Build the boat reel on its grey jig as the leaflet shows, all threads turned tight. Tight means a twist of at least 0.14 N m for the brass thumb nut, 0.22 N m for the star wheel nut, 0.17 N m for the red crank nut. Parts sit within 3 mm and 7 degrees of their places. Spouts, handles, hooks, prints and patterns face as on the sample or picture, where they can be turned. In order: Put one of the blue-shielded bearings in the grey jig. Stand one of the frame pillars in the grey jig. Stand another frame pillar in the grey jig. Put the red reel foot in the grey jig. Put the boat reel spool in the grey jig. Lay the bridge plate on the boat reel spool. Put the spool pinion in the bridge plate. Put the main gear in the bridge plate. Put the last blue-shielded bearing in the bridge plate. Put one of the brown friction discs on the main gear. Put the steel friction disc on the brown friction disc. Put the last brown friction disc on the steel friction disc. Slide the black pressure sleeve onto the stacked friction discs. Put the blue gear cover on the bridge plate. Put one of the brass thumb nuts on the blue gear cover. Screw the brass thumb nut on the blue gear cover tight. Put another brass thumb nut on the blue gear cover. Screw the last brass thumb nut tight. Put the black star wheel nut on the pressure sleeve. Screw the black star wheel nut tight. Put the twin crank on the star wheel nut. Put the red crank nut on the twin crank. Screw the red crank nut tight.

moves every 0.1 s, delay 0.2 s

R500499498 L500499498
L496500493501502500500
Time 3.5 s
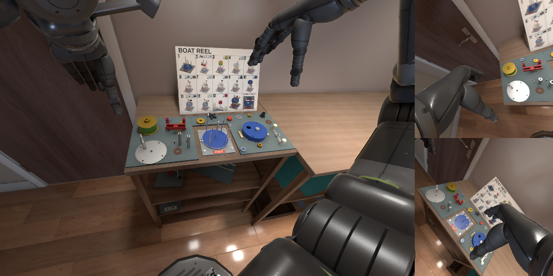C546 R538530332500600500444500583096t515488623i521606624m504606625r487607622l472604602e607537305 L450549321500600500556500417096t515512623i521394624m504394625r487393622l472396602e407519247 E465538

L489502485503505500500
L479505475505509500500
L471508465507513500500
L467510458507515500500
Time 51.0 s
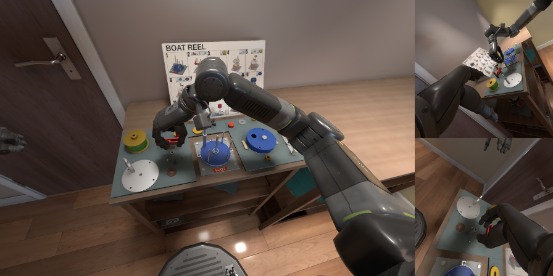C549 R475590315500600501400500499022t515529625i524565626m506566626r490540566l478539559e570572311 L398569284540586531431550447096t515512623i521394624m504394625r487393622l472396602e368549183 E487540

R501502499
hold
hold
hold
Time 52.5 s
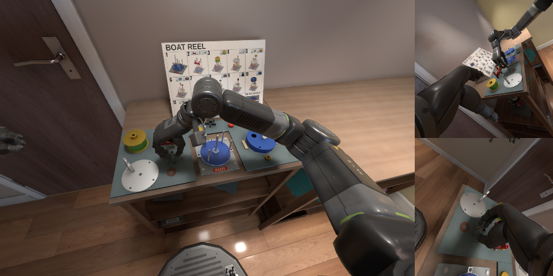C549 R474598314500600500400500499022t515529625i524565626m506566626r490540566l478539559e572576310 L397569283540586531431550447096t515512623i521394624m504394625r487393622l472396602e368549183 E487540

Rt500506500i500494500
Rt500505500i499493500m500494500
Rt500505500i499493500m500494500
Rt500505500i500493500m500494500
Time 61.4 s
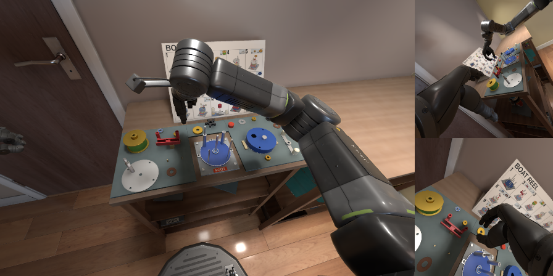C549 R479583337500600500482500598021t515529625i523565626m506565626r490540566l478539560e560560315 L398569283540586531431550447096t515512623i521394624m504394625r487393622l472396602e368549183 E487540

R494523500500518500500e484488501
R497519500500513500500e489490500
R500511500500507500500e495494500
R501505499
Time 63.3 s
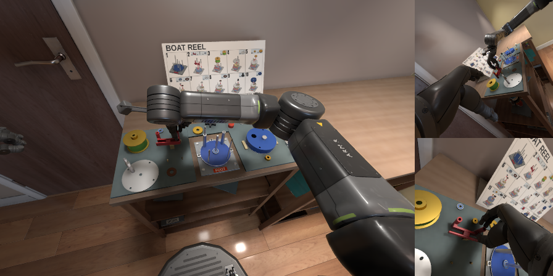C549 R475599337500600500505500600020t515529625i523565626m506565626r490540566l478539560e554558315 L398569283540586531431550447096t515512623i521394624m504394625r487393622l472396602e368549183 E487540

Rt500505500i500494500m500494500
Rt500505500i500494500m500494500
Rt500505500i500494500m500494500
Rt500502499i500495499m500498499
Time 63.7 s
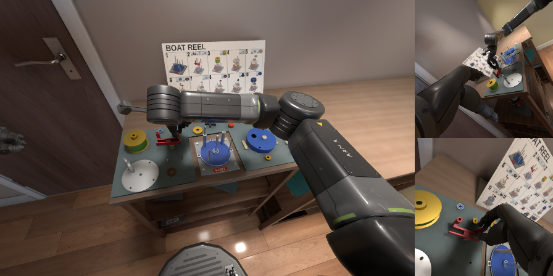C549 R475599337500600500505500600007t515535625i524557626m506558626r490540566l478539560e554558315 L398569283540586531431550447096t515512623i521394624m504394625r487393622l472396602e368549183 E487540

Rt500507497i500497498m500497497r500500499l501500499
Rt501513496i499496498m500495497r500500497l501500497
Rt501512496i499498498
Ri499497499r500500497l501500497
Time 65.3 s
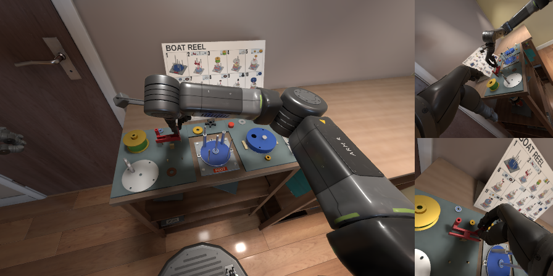C549 R476591336500600500505500600002t515538624i524554625m506556625r490541557l479541551e554554315 L398569283540586531432550447096t515512623i521394624m504394625r487393622l472396602e368549183 E487540

R530475470499498503500t501513496e532464495
R537475466498498503500i499494498r500502499e538469493
R540475465497498504500t500512496e542475490
R542475468497497504500m500492497e546473485
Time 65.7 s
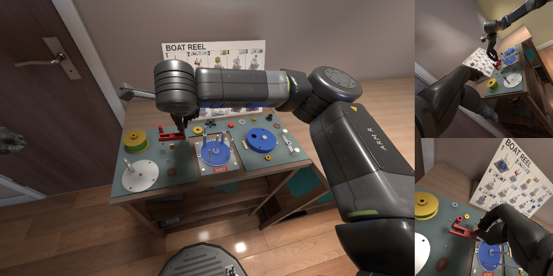C549 R486582327496600499502501600002t516539624i524554625m506557625r490542556l478542551e566541314 L398569283540586531431550447096t515512623i521394624m504394625r487393622l472396602e368549183 E487540

R545473472497497504500e549477481
R549474479497497503500
R550474488497497503500
R548476499497498503500
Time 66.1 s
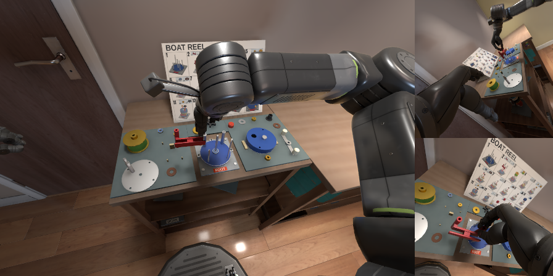C549 R504571315491599495498505600001t515539624i524554625m506557626r490543556l478542551e585533307 L398569283540586531432550447096t515512623i521394624m504394625r487393622l472396602e368549183 E487540

R543481509498498503500
R533491512498499502500
R520500510499499501500
R510505505499499501500
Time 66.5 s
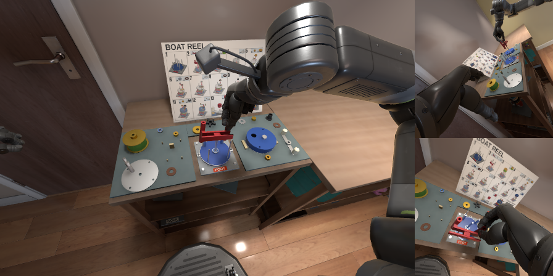C549 R518566317487599492496507600001t515539624i524554625m506557626r490543556l478542551e602536298 L397568283540586531431550447096t515512623i521394624m504394625r487393622l472396602e367549183 E487540

R504504502
R502502501
hold
hold
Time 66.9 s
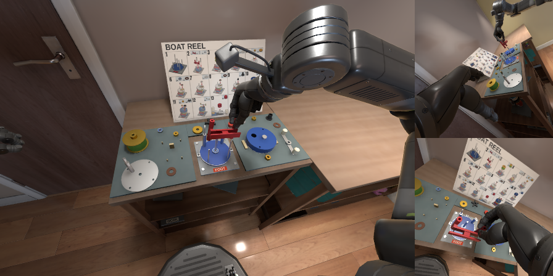C549 R520567319487599491495508600001t515539624i524554625m506557626r490543556l478542551e605538296 L397568283540586531431550447096t515512623i521394624m504394625r487393622l472396602e367549183 E487540

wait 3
R500499498504501497500
R500500497508502495500
R499501497510502493500
R500501497509502493500m500491496e489491506
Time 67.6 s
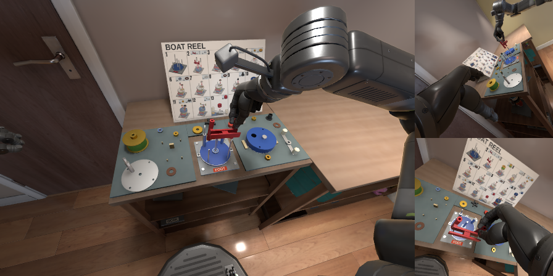C549 R520567318490599496496503600001t515539624i524554625m506557626r490543556l478542551e603537297 L397568283540586531431550447096t515512623i521394624m504394625r487393622l472396602e367549183 E487540

R500501498506501495500
hold
hold
hold
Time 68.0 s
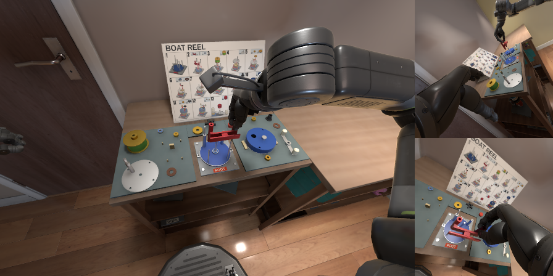C549 R520569319497600505498495600002t515538624i524554625m506557626r490543556l478542551e600535299 L397569284540586531431550447096t515512623i521394624m504394625r487393622l472396602e367549183 E487540

hold
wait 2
R501500499
R501502499500501499500
R501505499500501498500
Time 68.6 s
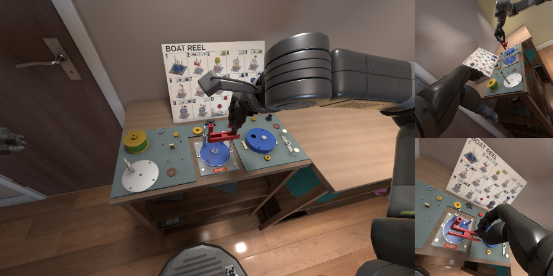C549 R520569319497600505498495600002t515538624i524554625m506557626r490543556l478542551e600535299 L397569284540586531431550447096t515512623i521394624m504394625r487393622l472396602e367549183 E487540

R501506500
R501505500
hold
hold
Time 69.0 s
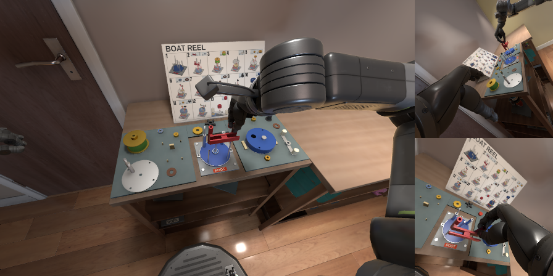C549 R520571319499600505498495600002t515538624i524554625m506557626r490543556l478542551e599536300 L397569284540586531431550447096t515512623i521394624m504394625r487393622l472396602e367549183 E487540

hold
R501501499
R501504499
R502510499
R502515500
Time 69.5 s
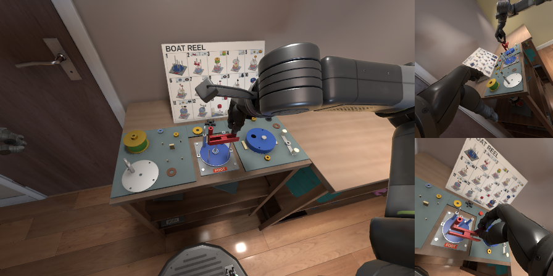C549 R520572318499600505498495600002t515538624i524554625m506557626r490543556l478542551e599536300 L397569284540586531431550447096t515512623i521394624m504394625r487393622l472396602e367549183 E487540

R502515500
R501512500
R501506500
hold
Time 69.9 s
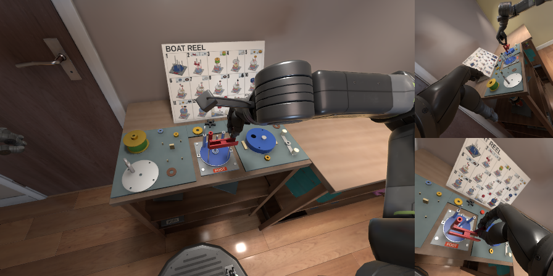C549 R520578318499600505498495600001t515538624i524554625m506557626r490543556l478542551e600539300 L397569284540586531431550447096t515512623i521394624m504394625r487393622l472396602e367549183 E487540

hold
hold
Rt499511496i498495498m499490494
hold
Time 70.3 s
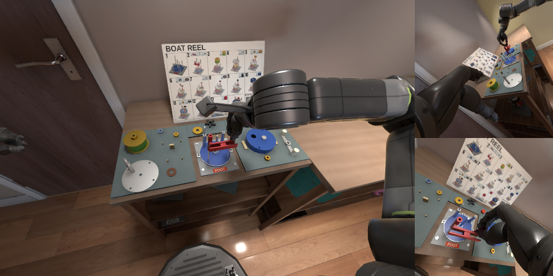C549 R520579318499600505498495600002t515538624i524554625m506557626r490543556l478542551e600540300 L397569284540586531431550447096t515512623i521394624m504394625r487393622l472396602e367549183 E487540

hold
R501501500500501500500
R501503500
R500505500
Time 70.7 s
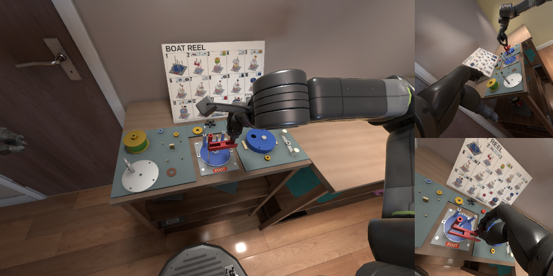C549 R520579319499600505499495600002t515538624i523553625m506556625r490543556l478542551e600540300 L397569284540586531431550447096t515512623i521394624m504394625r487393622l472396602e367549183 E487540

R501505500
R501503499
hold
R501500499500501500500
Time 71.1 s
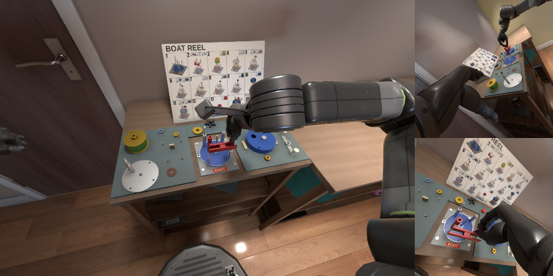C549 R520581319499600505499495600002t515538624i523553625m506556625r490543556l478542551e599541301 L397569284540586531431550447096t515512623i521394624m504394625r487393622l472396602e367549183 E487540

hold
hold
R501499500
hold
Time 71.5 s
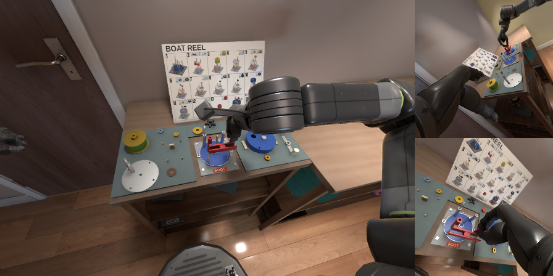C549 R520581318499600505500495600002t515538624i523553625m506556625r490543556l478542551e599541301 L397569284540586531431550447096t515512623i521394624m504394625r487393622l472396602e367549183 E487540

R501503500e501500500
R501512500e502503500
R501519500
R501522500
R501524499
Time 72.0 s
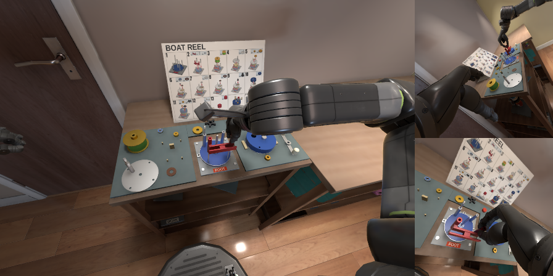C549 R520585318499600505500495600002t515538624i523553625m506556625r490543556l478542551e599542301 L397569283540586531431550447096t515512623i521394624m504394625r487393622l472396602e367549183 E487540

R501524499
R502521499t500510497i499497499m500492497
R502516500t499508497i499498499m500494497
R501509500
